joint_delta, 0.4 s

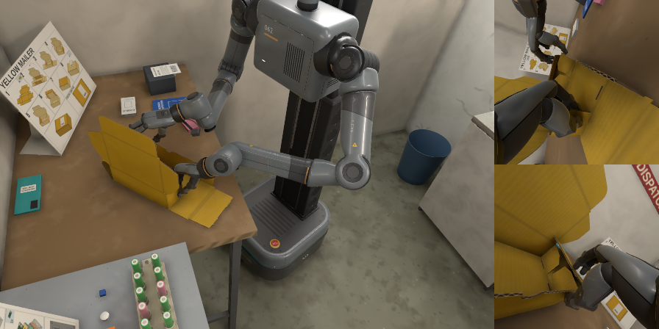R joints -5 22 -34 112 -48 -71 64, 523 -222 883, 39 -35 -86, 82 -30 49, 51, tips 17 17 124, 27 84 125, 6 83 124, -13 41 61. L joints 28 41 -59 109 27 -37 -19, 544 4 832, 52 -2 -86, -14 98 -11, 0, tips 15 -40 122, 24 -53 125, 6 -53 124, -13 -54 120. Torso joints 672. Base. Camera 908 673 1743, -48 -49 -72, -75 66 5

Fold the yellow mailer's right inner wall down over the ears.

R482537484501465561529487t501506499i500491500m500493500r500501499 L502498494487510503495500t505477490i498521490m500506497r500501499 B500500500
